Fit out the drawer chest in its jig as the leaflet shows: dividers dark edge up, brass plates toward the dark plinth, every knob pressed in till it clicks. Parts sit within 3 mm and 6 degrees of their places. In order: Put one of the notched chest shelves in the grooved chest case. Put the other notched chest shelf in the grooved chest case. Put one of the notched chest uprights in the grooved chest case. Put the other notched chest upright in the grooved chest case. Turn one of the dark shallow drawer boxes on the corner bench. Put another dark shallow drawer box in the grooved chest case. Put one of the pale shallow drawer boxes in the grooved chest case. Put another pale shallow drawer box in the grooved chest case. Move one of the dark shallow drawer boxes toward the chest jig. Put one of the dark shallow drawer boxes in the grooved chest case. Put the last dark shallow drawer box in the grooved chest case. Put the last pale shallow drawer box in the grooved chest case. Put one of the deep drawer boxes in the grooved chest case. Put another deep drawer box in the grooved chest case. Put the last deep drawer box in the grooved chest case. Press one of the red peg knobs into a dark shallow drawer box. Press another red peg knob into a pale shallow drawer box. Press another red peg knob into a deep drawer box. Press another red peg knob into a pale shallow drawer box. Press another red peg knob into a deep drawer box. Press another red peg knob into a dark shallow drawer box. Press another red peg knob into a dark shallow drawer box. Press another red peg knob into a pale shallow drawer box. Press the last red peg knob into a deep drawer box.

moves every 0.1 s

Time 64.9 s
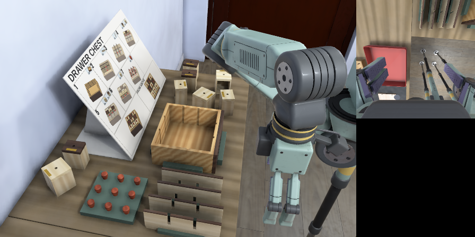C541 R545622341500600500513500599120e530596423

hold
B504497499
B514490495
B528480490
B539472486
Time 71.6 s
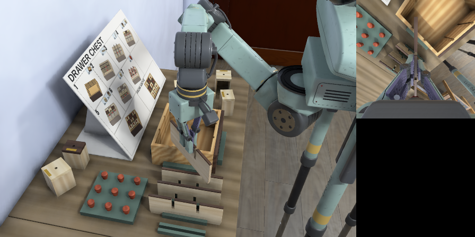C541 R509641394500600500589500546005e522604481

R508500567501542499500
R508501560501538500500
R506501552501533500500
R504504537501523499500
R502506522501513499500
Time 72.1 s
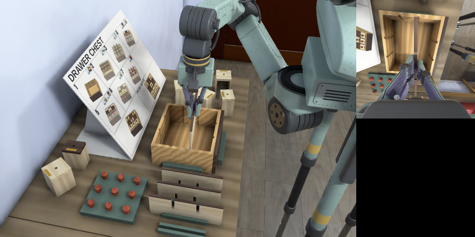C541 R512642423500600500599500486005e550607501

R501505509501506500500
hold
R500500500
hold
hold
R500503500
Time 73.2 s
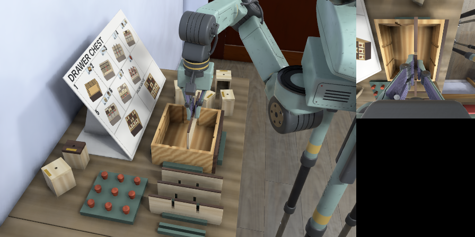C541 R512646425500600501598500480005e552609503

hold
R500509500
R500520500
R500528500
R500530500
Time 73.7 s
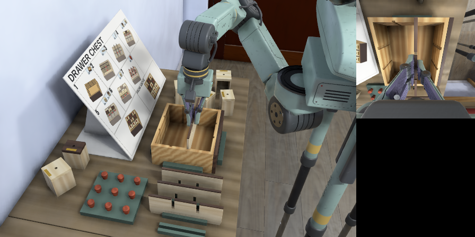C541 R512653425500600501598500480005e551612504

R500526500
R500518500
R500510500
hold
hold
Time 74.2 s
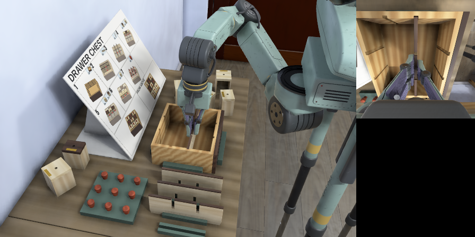C541 R512661425500600501598500480005e551615505

R500500500500500500514
R500500500500500500511
hold
hold
R500498500
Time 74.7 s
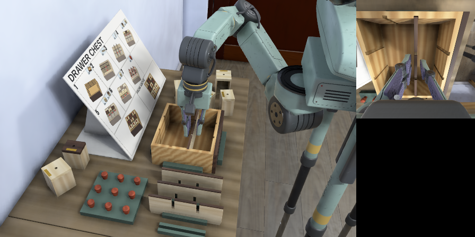C541 R512661425500600501598500480019e551615505

R500488500
R500476497500498500500
R499466483500488500500
R496466467500476499500
R494477450500463499500
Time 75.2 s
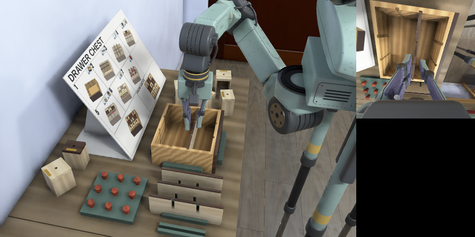C541 R512649419500600500600500497017e544610500

R493493440500456500505
R493500433499451500500e435498448
R493502434499452500500
R493502433499451500497
R493504435499453500500
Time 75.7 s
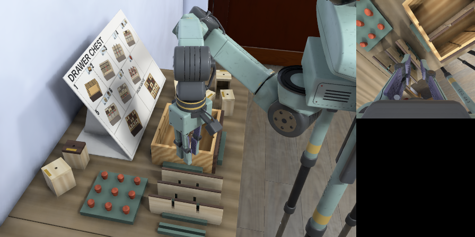C541 R508647386501600501569499573022e512609473

R494507441499457500500
R495509449499463501500
R497513467499475501500
R498514483499487501500
R499510494
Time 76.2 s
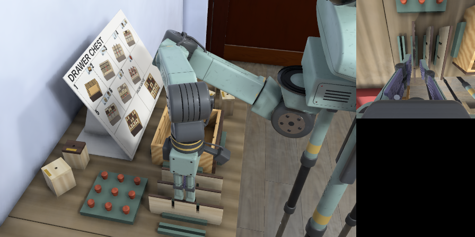C541 R506652364500600501521499598019e499615451

R499504499499499500500
R500501500
hold
R500502500
R500510500
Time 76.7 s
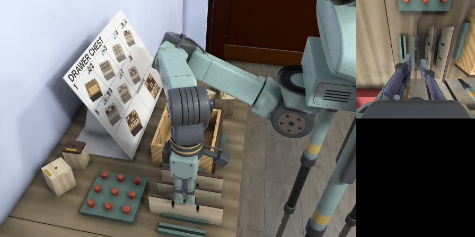C541 R506654364500600500520500598019e499615451

R499520500
R499523500
R500519500
R500511501
hold
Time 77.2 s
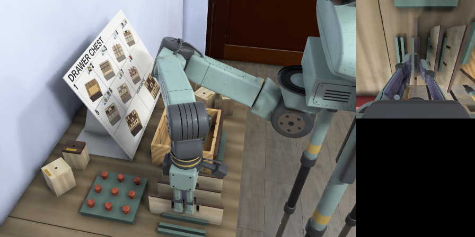C541 R506663364500600500520500598019e498620452

hold
R500500500500500500481
hold
hold
hold
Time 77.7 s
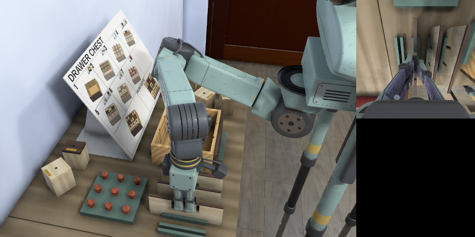C541 R506663364500600500520500598006e498620452

hold
hold
hold
hold
R500498500
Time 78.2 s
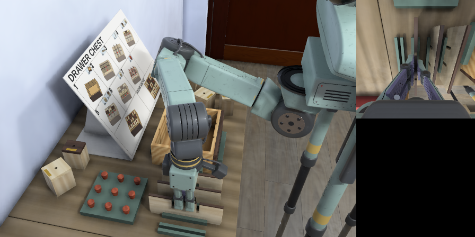C541 R506663364500600500520500598005e498620452

R500488500
R500476500
R501463500
R500457500
R500463500
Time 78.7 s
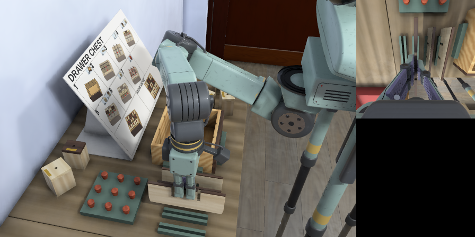C541 R506649364500600500520500598005e500613451

R500476500
R500488500
R500496499
hold
R500500500
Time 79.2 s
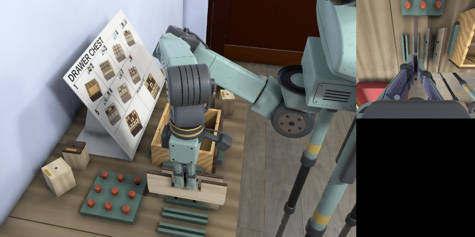C541 R506642364500600500520500598005e500610449

R500500502500501500500
R499500509500506500500
R499499518500513500500
R498497533500522500500
R496497545500530500500
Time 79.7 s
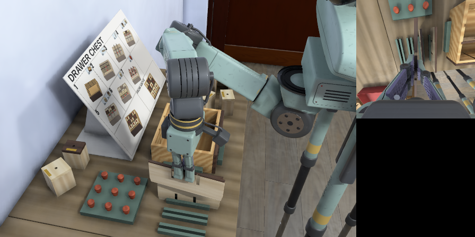C541 R506642371500600500537500593005e504609457

R495497554500537500500
R495497558501541500500
R495498561501543500500
R495499562501544499500
R496500562500544499500
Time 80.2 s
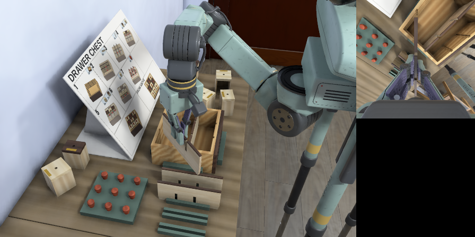C541 R503641401500600500589500545005e524608485

R496500560500542500500
R496500553501537500500
R496501545501532499500
R497504531501522499500
R498506517501512500500e517498507
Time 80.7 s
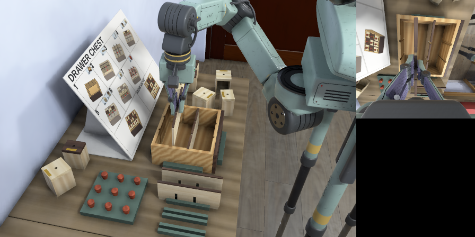C541 R501642426501600499599499485005e545608500

R499504507
hold
R500500500
hold
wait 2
R500503500
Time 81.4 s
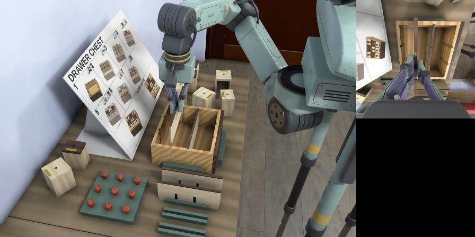C541 R501643428500600500598500481005e547608501

R500507500
R500508500499501500500
R500507499
hold
hold
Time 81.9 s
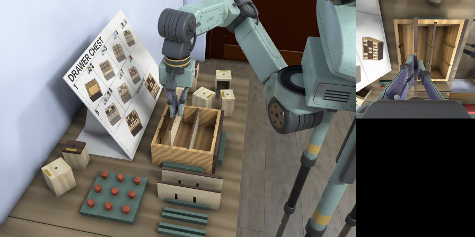C541 R501646428500600499598500480005e548609501

hold
R500510500
R500520500
R500528501
R500529500
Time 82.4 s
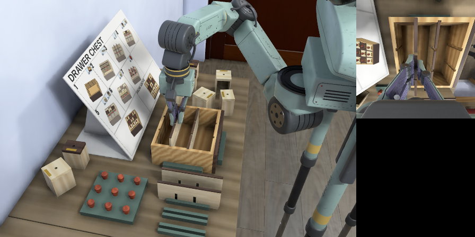C541 R501655428500600500598499480005e547613503

R500525500
R500519500
R500510500
hold
hold
R500500500500500500514
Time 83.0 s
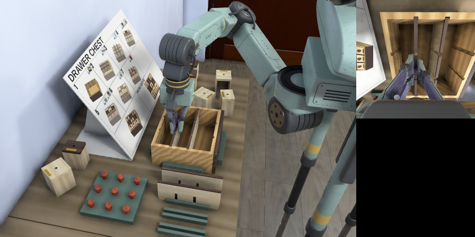C541 R501661428500600500598500480005e547616504

R500500500500500500511
hold
hold
R500498500
R500488500
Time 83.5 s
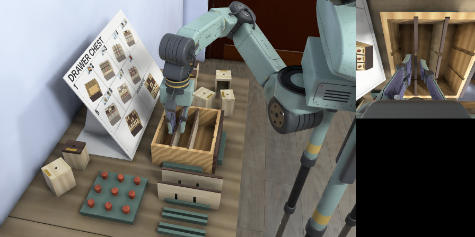C541 R501661428500600500598500480017e547616504

R501475498500498500500
R504463487500490500500
R509459473500479500505
R514472456501465500500
R518489444501454500500
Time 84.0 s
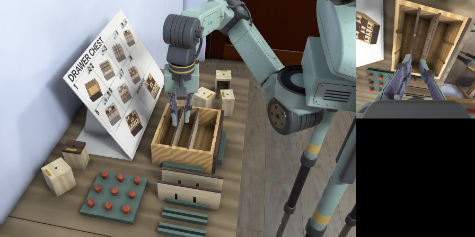C541 R504645418500600500600500509021e539610497

R520500438500450500500
R521501435499448500497
R521502437499449500500
R520504438500450499500
R518510444500456499500
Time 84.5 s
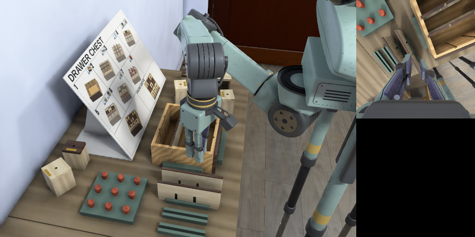C541 R515646385500600501554500584019e511610472

R515515454499464500500
R510518471499476500500
R504518487499489500500
R501512497
hold
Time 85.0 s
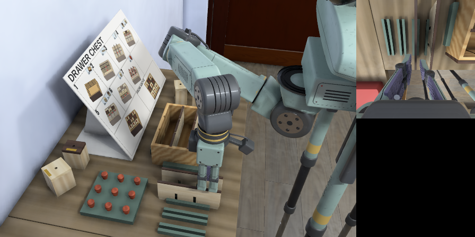C541 R519653372500600500519500598019e502615458

R500500500
hold
hold
hold
R500511500
R499522500
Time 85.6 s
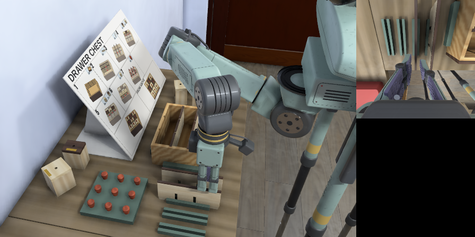C541 R520655372500600500520500598019e501616458

R499525500
R499521501
R500512500
hold
hold
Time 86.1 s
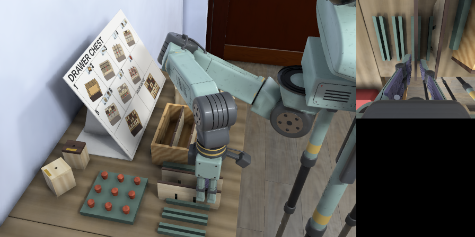C541 R519663372500600500520500598019e500620459

R500500501500500500481
hold
R500500500
hold
hold
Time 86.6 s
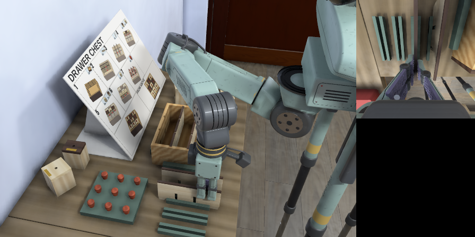C541 R519663372500600500520500598005e500620459

hold
hold
hold
R500498500
R500488500
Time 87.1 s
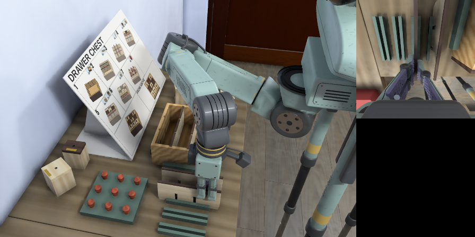C541 R519663372500600500520500598005e500620459

R500478500
R500476500
R500480500
R500488500
hold
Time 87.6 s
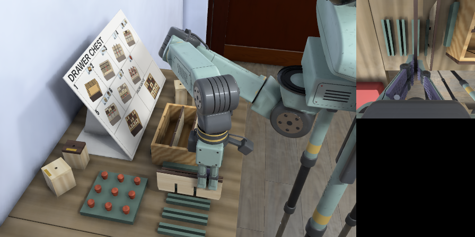C541 R519653372500600500520500598005e502615458

hold
hold
R500491501
R500481505
R500474518
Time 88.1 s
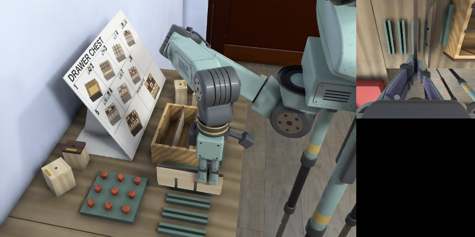C541 R519648374500600500520500598005e502614458

R499474533e517493529
R498481547e530492546
R499491554e540493555
R499497556e545498556
R499498557e551500554
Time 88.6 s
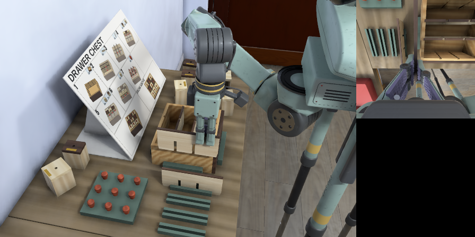C541 R518641399500600499520501598005e518611482

R499500553e552501546
R499502547e548503537
R499504533e535503525
R500506518e521501513
R500505507e510499505
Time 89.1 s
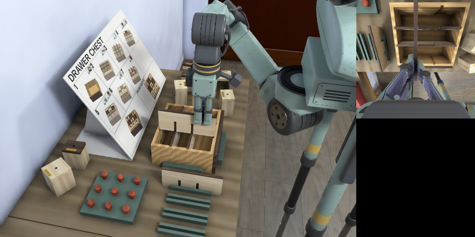C541 R518643416500600500520500598005e539613499

Re504499502
hold
hold
R500504500
R499507501
R499508501
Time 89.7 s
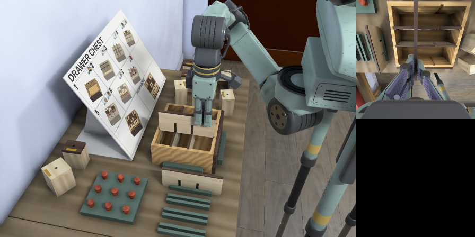C541 R518645417500600500520500598005e539614499

R500506500
R501504500
hold
hold
hold
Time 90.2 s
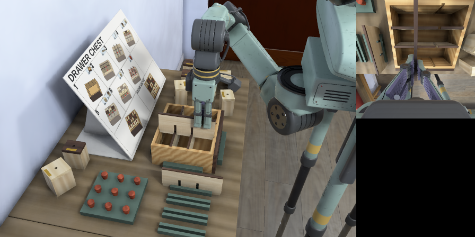C541 R518647417500600500520500598005e540615500

R500510500
R500520500e508499504
R499528500e514496506
R500529500e511499505
R500526500
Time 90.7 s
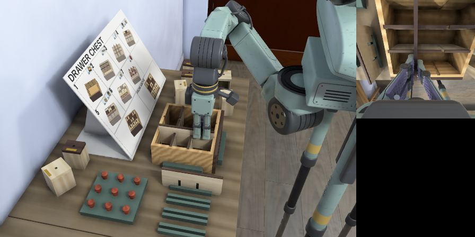C541 R518658417501600500520500598005e543615502

R500519500
R500510500
hold
hold
R500500500500500500514
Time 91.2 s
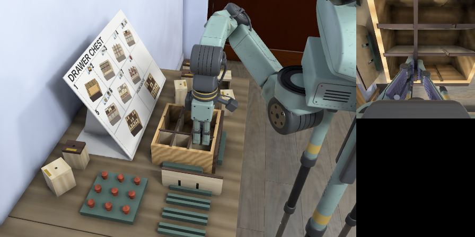C541 R518662417500600500520500598005e543617502

R500500500500500500511
hold
hold
R500498500
R500490500
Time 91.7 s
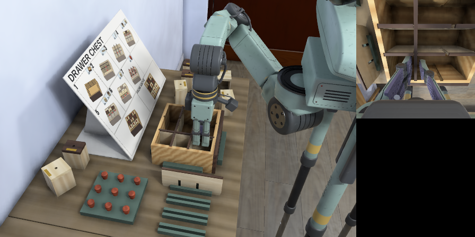C541 R518661417500600500520500598017e543617502

R500480499
R501467494
R501461486500500500505
R503469469e483466474
R504483453500499500500e467471464
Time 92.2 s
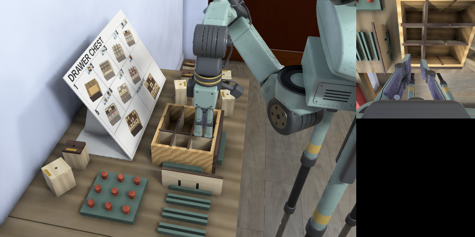C541 R519646408500600500520500598022e539607496

R505495444500499500497e453483456
R505502444e446497452
R505510452e449509455
R504518460499500500507e459512462
R502520477e479509480
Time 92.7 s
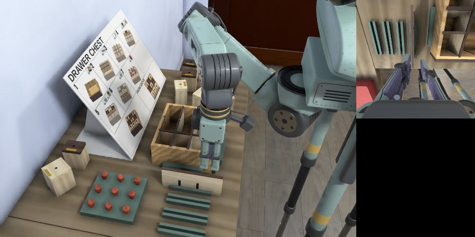C541 R521650384500600501519499598020e516605473

R501517491e492506493
R500510499
R500504500
R500501500500500500500
hold
hold
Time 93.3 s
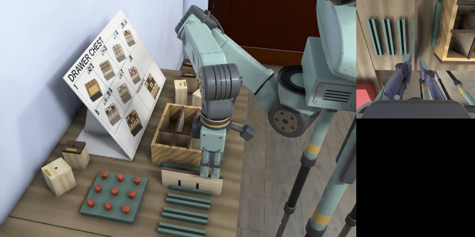C541 R521654383500600500519500598019e513606472

hold
R500511500
R500521500
R500525501
R500520501
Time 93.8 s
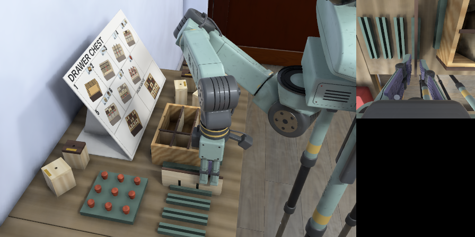C541 R521662383500600500519500598019e512609472

R500512500
hold
R500500500
R500499501500500500481
hold
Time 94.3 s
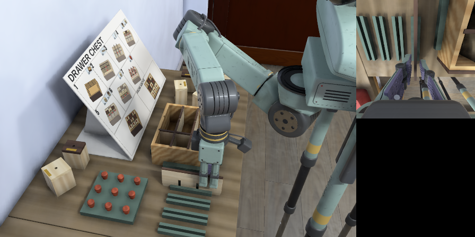C541 R521663383500600500519500598017e512610472

hold
hold
hold
hold
hold
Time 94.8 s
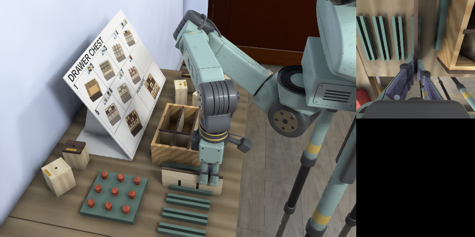C541 R521663383500600500519500598005e512610473

hold
R500498500
R500489500
R500479500
R500476500
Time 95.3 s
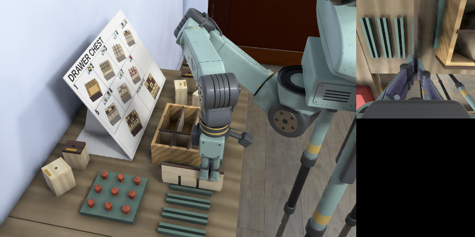C541 R521658383500600500519500598005e512608472

R500479500
R500488499
R500496500
hold
R500500500
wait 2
